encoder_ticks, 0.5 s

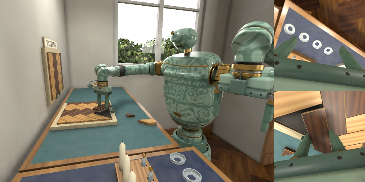R joints 96 42 -79 87 -136 117 -18, 583 -249 70, -1 0 -100, 39 -92 0, 49. L joints 120 73 -86 94 152 -142 78, 482 456 213, -1 0 -100, 0 100 0, 110. Torso joints 212. Base. Camera 949 612 378, -57 -79 -23, -81 58 3
3137,2522,1148,3035,503,3382,1844,49,3413,2876,1074,3116,3773,434,2934,110,212,0,0,2048

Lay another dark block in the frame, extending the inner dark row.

3130,2518,1146,3029,503,3365,1830,39,3413,2876,1074,3116,3774,434,2934,110,212,0,0,2048
